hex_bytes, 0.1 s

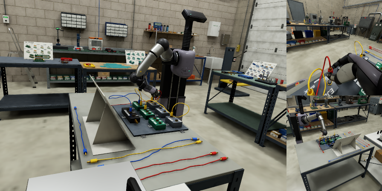R 121 389 1329, 42 73 54, 79 0 -61, 3, tips 13 28 104, 13 51 105, 6 37 54, -8 36 48. Base. Camera 503, 2 29 96, 100 -8 0

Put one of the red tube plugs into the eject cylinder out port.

7D57F58057EA8557ECFE8800800800800800800800800800800800800800800800
